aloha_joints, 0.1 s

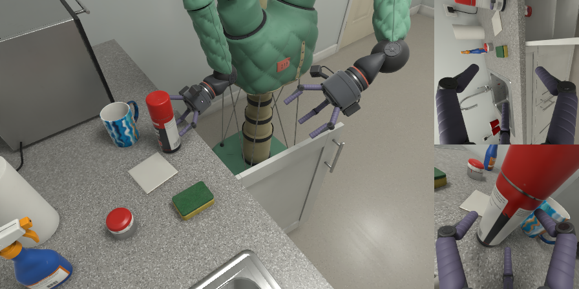R joints 50 -6 82 94 32 -87 112, 235 -562 983, 13 -96 -26, -46 -29 84, 102. L joints -27 54 29 55 54 51 6, 515 -322 1077, -22 -82 -53, -37 57 -73, 102. Torso joints 338. Camera 848 -744 1575, -58 33 -75, 55 83 -6
[-0.466, 0.948, 0.513, 0.957, 0.935, 0.893, 0.103, 1.00, 0.877, -0.112, 1.437, 1.644, 0.559, -1.514, 1.957, 1.00, 0.338]

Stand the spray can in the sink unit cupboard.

[-0.465, 0.946, 0.513, 0.959, 0.935, 0.894, 0.102, 1.00, 0.918, -0.093, 1.406, 1.606, 0.520, -1.466, 1.939, 1.00, 0.338]
